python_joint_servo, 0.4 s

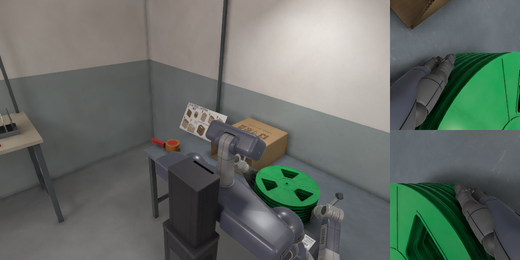R joints 52 45 -64 97 61 -69 111, 560 -114 99, 28 93 -24, 47 -35 -81, 30, tips 55 104 74, 26 143 97, 4 154 101, -17 144 98, -39 123 85. L joints 39 35 -41 96 52 -81 101, 562 115 100, 26 -93 -24, -48 -34 81, 30, tips 55 -104 74, 26 -143 96, 5 -155 100, -18 -145 96, -40 -123 85. Torso joints 401. Base. Camera -488 -409 996, 60 65 -46, 74 -67 2
right.servo_j([0.911, 0.790, -1.114, 1.692, 1.072, -1.211, 1.930])
right.gripper.move(0.030)
right.move_thumb(0.055, 0.104, 0.074)
right.move_index(0.026, 0.143, 0.097)
right.move_middle(0.004, 0.154, 0.101)
right.move_ring(-0.017, 0.144, 0.098)
right.move_little(-0.039, 0.123, 0.085)
left.servo_j([0.685, 0.603, -0.710, 1.675, 0.914, -1.414, 1.757])
left.gripper.move(0.030)
left.move_thumb(0.055, -0.104, 0.074)
left.move_index(0.026, -0.143, 0.096)
left.move_middle(0.005, -0.155, 0.100)
left.move_ring(-0.018, -0.145, 0.096)
left.move_little(-0.040, -0.123, 0.085)
torso.move(0.401)
base.move(0.000, 0.000, 0.000)

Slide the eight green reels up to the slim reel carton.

right.servo_j([0.905, 0.780, -1.111, 1.689, 1.097, -1.199, 1.920])
right.gripper.move(0.015)
right.move_middle(0.005, 0.144, 0.111)
right.move_ring(-0.018, 0.135, 0.107)
left.servo_j([0.681, 0.594, -0.706, 1.670, 0.940, -1.411, 1.756])
left.gripper.move(0.015)
left.move_index(0.026, -0.142, 0.097)
left.move_middle(0.003, -0.145, 0.111)
left.move_ring(-0.021, -0.144, 0.098)
left.move_little(-0.040, -0.122, 0.087)
base.move(-0.007, 0.007, 0.000)
